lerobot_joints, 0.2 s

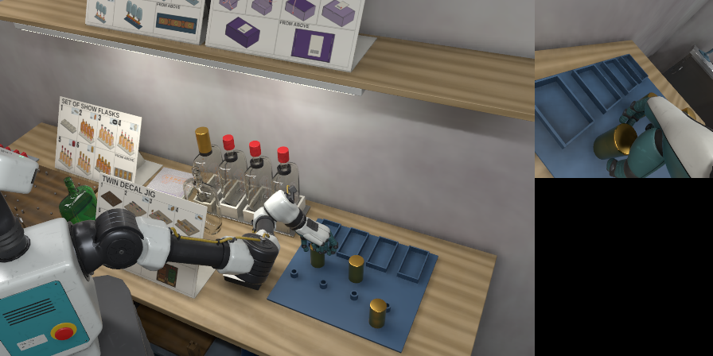R joints -13 56 68 25 -78 115, 197 -723 73, 0 0 -100, -53 -85 0, 57, tips 15 10 124, 23 82 125, 7 83 125, -10 40 66, -21 39 60. Torso joints 450. Base. Camera -814 -246 1328, 72 -24 -65, -38 -92 -8
{"j1.pos": -13.1, "j2.pos": 56.0, "j3.pos": 68.3, "j4.pos": 25.4, "j5.pos": -78.0, "j6.pos": 114.7, "grip.pos": 60, "thumb_x.pos": 14.9, "thumb_y.pos": 10.4, "thumb_z.pos": 124.1, "index_x.pos": 23.5, "index_y.pos": 82.5, "index_z.pos": 125.2, "middle_x.pos": 6.6, "middle_y.pos": 83.0, "middle_z.pos": 124.9, "ring_x.pos": -10.0, "ring_y.pos": 40.4, "ring_z.pos": 66.1, "little_x.pos": -21.2, "little_y.pos": 38.8, "little_z.pos": 59.8, "t1.pos": 450.1, "forward.pos": 0.0, "left.pos": 0.0, "turn_left.pos": 0.0}

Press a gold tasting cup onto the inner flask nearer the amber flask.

{"j1.pos": -13.1, "j2.pos": 55.8, "j3.pos": 68.4, "j4.pos": 25.1, "j5.pos": -77.9, "j6.pos": 114.9, "grip.pos": 60, "thumb_x.pos": 14.9, "thumb_y.pos": 9.8, "thumb_z.pos": 124.1, "index_x.pos": 23.4, "index_y.pos": 82.4, "index_z.pos": 125.2, "middle_x.pos": 6.2, "middle_y.pos": 83.1, "middle_z.pos": 124.9, "ring_x.pos": -10.1, "ring_y.pos": 40.6, "ring_z.pos": 65.6, "little_x.pos": -21.0, "little_y.pos": 39.2, "little_z.pos": 59.6, "t1.pos": 450.2, "forward.pos": 0.0, "left.pos": -0.1, "turn_left.pos": 0.0}
